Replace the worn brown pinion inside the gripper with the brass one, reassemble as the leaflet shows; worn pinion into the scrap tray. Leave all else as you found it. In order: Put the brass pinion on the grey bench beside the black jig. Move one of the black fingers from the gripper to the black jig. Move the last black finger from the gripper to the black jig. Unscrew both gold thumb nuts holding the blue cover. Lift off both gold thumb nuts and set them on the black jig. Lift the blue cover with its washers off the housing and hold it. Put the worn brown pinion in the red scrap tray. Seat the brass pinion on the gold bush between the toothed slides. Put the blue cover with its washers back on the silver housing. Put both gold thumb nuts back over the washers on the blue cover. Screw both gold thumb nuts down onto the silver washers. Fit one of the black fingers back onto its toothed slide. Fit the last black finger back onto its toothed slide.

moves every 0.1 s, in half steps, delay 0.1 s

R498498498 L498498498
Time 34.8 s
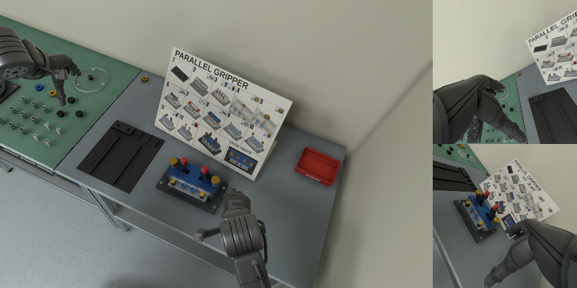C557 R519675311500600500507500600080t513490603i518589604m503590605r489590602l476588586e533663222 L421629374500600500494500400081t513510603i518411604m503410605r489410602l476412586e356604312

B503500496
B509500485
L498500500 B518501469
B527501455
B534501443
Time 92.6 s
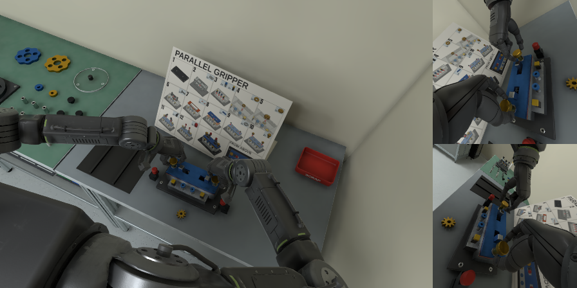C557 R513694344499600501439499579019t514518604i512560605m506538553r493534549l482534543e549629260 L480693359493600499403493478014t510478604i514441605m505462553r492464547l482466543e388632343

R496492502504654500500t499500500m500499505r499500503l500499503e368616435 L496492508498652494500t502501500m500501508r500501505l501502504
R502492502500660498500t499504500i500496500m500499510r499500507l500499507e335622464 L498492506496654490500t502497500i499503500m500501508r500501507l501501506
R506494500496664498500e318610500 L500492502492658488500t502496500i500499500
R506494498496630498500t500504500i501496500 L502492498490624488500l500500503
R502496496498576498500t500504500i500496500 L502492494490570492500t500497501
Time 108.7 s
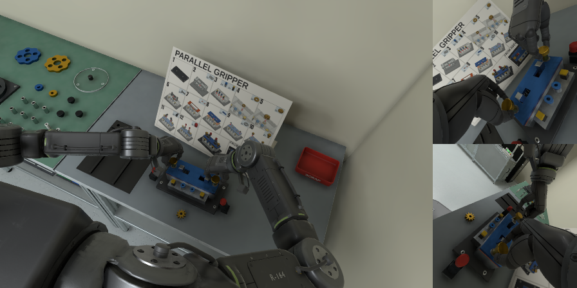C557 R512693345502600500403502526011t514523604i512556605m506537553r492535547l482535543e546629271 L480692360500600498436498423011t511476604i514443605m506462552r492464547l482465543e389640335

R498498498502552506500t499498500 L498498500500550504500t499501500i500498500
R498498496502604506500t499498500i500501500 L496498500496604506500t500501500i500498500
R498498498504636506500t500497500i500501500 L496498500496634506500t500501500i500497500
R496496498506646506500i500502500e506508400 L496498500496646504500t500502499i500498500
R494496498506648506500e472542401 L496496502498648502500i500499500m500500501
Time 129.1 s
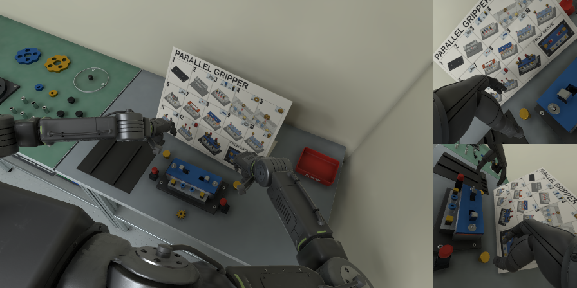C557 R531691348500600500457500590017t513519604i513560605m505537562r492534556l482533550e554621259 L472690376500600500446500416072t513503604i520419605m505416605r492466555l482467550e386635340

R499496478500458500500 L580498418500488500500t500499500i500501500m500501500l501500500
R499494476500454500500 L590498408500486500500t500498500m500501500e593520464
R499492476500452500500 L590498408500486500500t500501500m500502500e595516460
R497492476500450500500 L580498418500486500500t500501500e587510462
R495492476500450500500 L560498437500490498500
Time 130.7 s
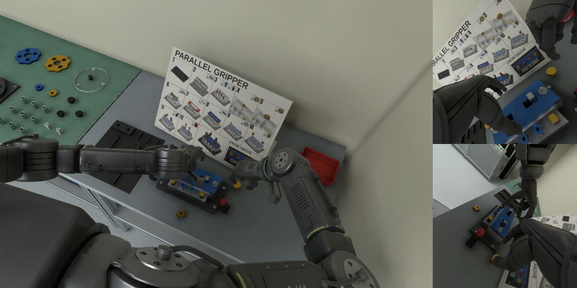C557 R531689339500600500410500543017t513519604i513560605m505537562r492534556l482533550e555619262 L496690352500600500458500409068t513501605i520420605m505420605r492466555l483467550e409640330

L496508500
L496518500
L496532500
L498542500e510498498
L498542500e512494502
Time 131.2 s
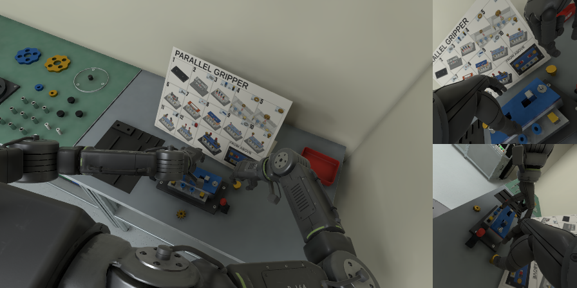C557 R531689339500600500410500543017t513519604i513560605m505537562r492534556l482533550e555619262 L496693353500600500458500409068t513501605i520420605m505420605r492466555l483467550e409640329

L498536500e512490506
L498526500502500500500e510490508
L496518500e508490508
L496512498e508490510
L498506498t500498500i500502500m500503500e506490510
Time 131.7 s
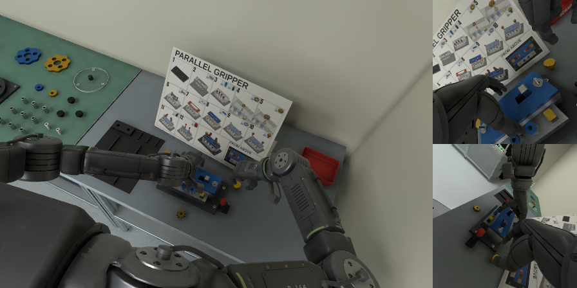C557 R531689339500600500410500543017t513519604i513560605m505537562r492534556l482533550e555619262 L496700353500600500458500409068t513501605i520420605m505420605r492466555l483467550e411639330

L498504498t500496500i500505500m500505500e506492508
Lm500505500
Lt500496500i500505500m500505500
Lt500501500i500505500m500505500
Lt500502500i500505500m500505500
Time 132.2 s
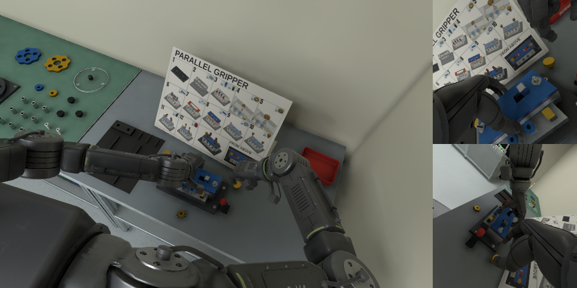C557 R531689339500600500410500543017t513519604i513560605m505537562r492534556l482533550e555619262 L496701353500600500458500409058t513498605i520427605m505427605r492466555l483467550e411638331

Lt500499500i500499500m500501500
Lt500489500i500504500m500504499r500500499l500500499
Lt501478499i499509500m500508499r500500497l500500498
Lt502472497i499513499m500513498
Lt501474497l500500498
Lt501473496i499514498m500515497r500500498l500500498
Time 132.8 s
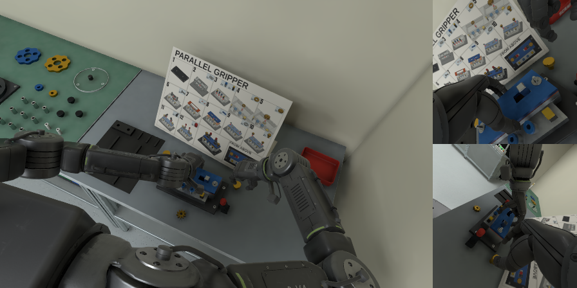C557 R531689339500600500410500543017t513519604i513560605m505537562r492534556l482533550e555619262 L496701353500600500458500409054t513496605i520429605m506429605r492466553l482467548e411638331

R498498500 L498492500i499514499r500500498
L498484500m499514497r500500498l501500498
L498474498r500500498
L496466498
L496464498r500500498l500500498
L496460500
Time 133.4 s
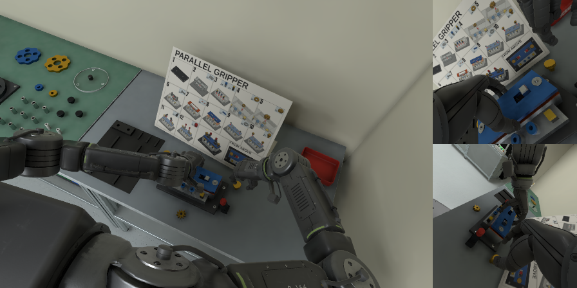C557 R531689339500600500410500543017t513519604i513560605m505537562r492534556l482533550e555619262 L496697353500600500458500409054t512496604i520429605m505429605r492466550l483467545e411637333

L490458502
L482454506
L460462515t502473497r500499499l500499499
L435470524e439490531
L411478534e417488534
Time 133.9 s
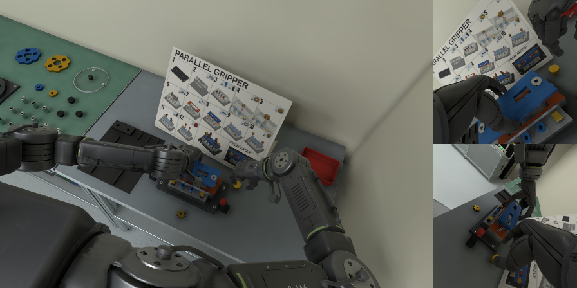C557 R531689339500600500410500543017t513519604i513560605m505537562r492534556l482533550e555619262 L494690354500600501458501409054t512496604i520429605m505429605r492466548l482467544e407636335

L397480540
L391480543r499499499l500499500
R496498498 L389480543
R486500502 L389480545
R470502509 L389480543e396470518
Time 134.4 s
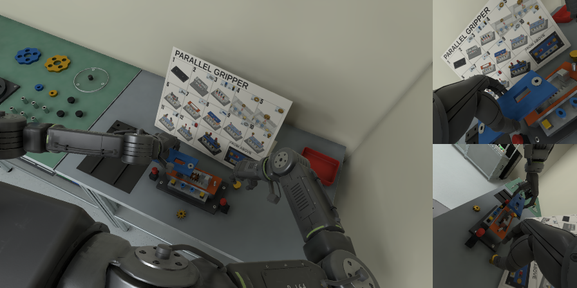C557 R531689339500600500410500543017t513519604i513560605m505537562r492534556l482533550e555619262 L475686362500600501458501409054t513496605i520429606m505429605r491465547l482465543e389634341

R441504521 L389480543
R413506532 L389480545
R389508541 L389480543
R375508547500500500500e465534559 L393482543
R373508549 L401484538
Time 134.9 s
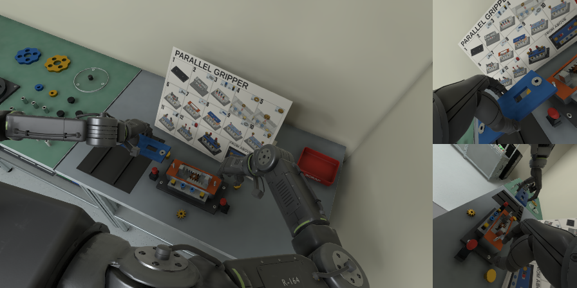C557 R520690343500600500410500543017t513519604i513560605m505537562r492534556l482533550e552623266 L454683371500600501458501409054t513496605i520429606m505429605r491465547l482465543e368628343

R379508545 L415484532
R403506536 L437488523
R429502524 L458490515
R460500513 L476494507
hold
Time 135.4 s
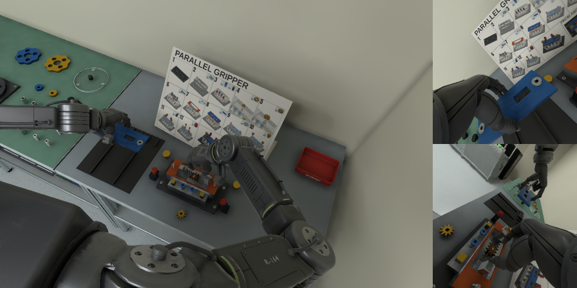C557 R498692352500600500410500543017t513519604i513560605m505537562r492534556l482533550e544629277 L438680377500600500458500409054t513496605i520429606m505429605r491465547l482465543e354622341

hold
hold
hold
hold
Lt500473497r500499500
R500500496
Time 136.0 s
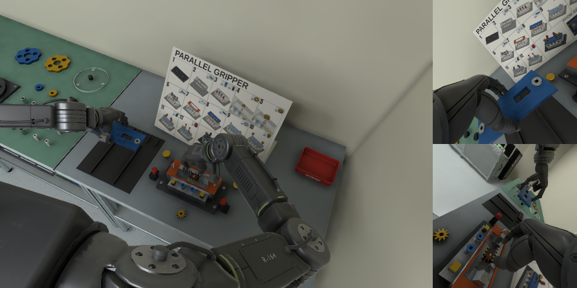C557 R496692353500600500410500543017t513519604i513560605m505537562r492534556l482533550e543629278 L437680377500600500458500409054t513496605i520429606m505429605r491465547l482465543e353622341

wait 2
R500498498
hold
Lt503473497
hold
R500500498
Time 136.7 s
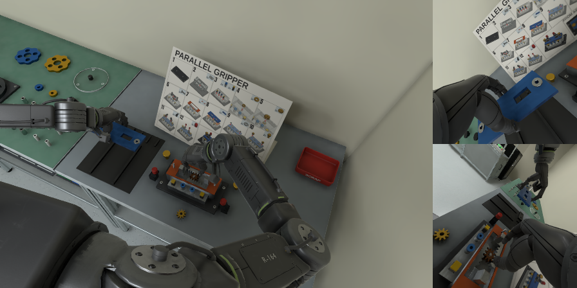C557 R496692353500600500410500543017t513519604i513560605m505537562r492534556l482533550e543629278 L437680377500600500458500409054t512496605i519429606m505429605r491464547l482465543e353622341

R498508498500502500500
R498518496
R496530496500504500500
R498540496
R498542498
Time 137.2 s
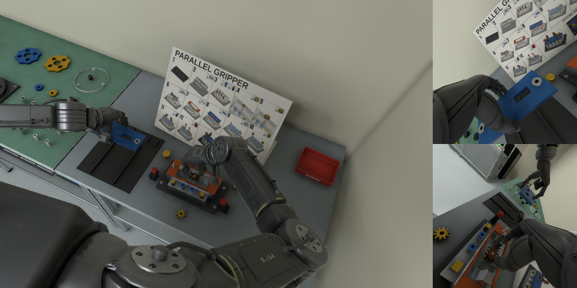C557 R496695353500600500410500544017t513519604i513560605m505537562r492534556l482533550e543630278 L437680377500600500458500409054t512496605i519429606m505429605r491464547l482465543e353622341

R500542498
R500534498
R498526498t500502500i500499500
R500518496t500504500i500496500
R498510498
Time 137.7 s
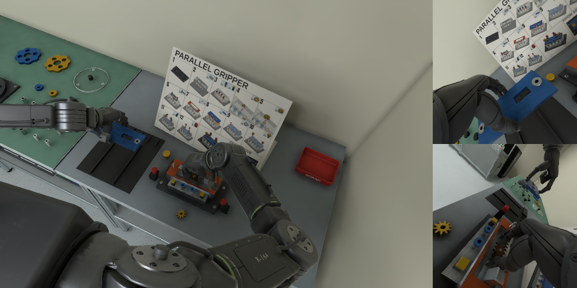C557 R496702353500600500410500544015t513520604i513559605m505537562r492534556l482533550e540633278 L437680377500600500458500409054t512496605i519429606m505429605r491464547l482465543e353622341

Rt499501500i499496500
Rt500502500i500498500
Rt501509498i501492498m500500498r500500498l500500499
Rt501513497i502490497m500500497l500500498
Rt501507498i501495498r500500497l501500498
Rm500500497l501500498
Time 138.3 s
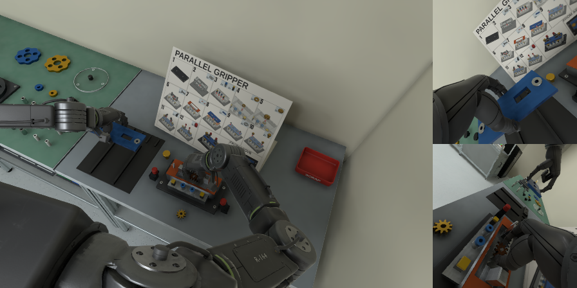C557 R496703353500600500410500544011t513522604i514555605m505537560r492534554l482533549e539634278 L437680377500600500458500409054t512496605i519429606m505429605r491464547l482465543e353622341

Rt500507499i500495499r500500498l501500498
Ri500494499m500500497r500500498l500500498e490510498
Rr500500498l500500498e480524490
Rt501508498i501493498m500500497r500500498l500500498e470534483 Le502494506
Rt501510497i501493498r500500498e464538483
Rt501511497i501491498m500500498r500500498l500501498
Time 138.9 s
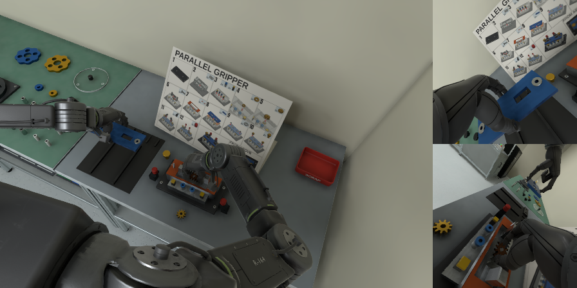C557 R496703353500600500410500544011t513522604i513555605m505537556r492534550l482533545e537637277 L437680377500600500458500409054t512496605i519429606m505429605r491464547l482465543e353622341

Rt501513496i501489497m500501498r500501498
Rt501514496i502487496
Rt501515496l500501499 Lt501472497m500513498
Rr500501499
hold
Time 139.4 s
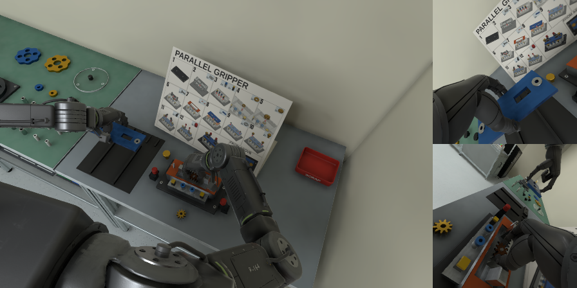C557 R496703353500600500410500544011t513523604i514554605m505538553r492534548l482534543e534640275 L437680377500600500458500409054t512496605i519429606m505429605r491464547l482465543e353621341

Rt501516495i501487495
Ri501486495r499501499
R498490496
R500482496
R500472496
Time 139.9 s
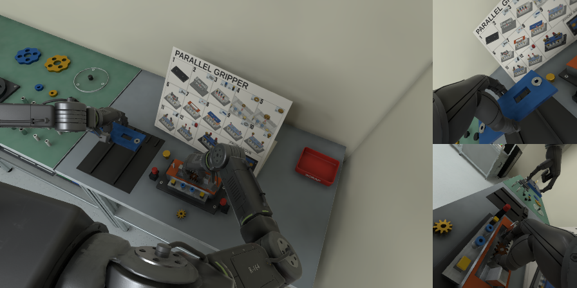C557 R496703352500600500410500544010t513523604i513554604m505538553r491536547l482535543e534639275 L437680377500600500458500409054t512496605i520429606m505429605r491464547l482465543e353621341

R500466498
R498454498
R502444496
R520444494502512500500
R544452491502526502500
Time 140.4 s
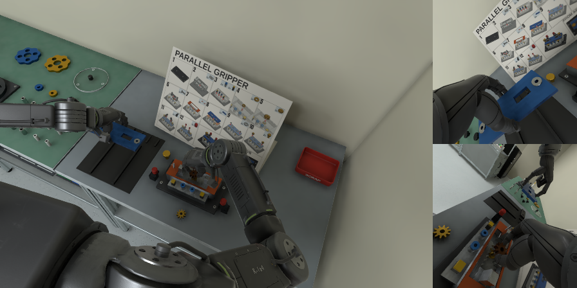C557 R496696352500600500410500545010t513523604i513554604m505538553r491536547l482535543e537638274 L437680377500600500458500409054t512496605i520429606m505429605r491464547l482465543e353621341

R580468486502546502500
R608480481504562504500
R629488477506574504500
R637492475506578502500
R639494475506580502500
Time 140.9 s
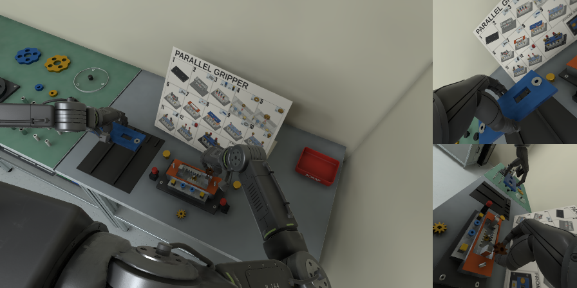C557 R511690350499600502428498569010t513523604i513554605m505538553r491536547l482535543e544633263 L437680377500600500458500409054t512496605i520429606m505429605r491464547l482465543e353621341

R641494477506580502500
R640494481506582502500e511486440
R640494485506582502500e501494452
R638494497506578502500
R638496513506570500500
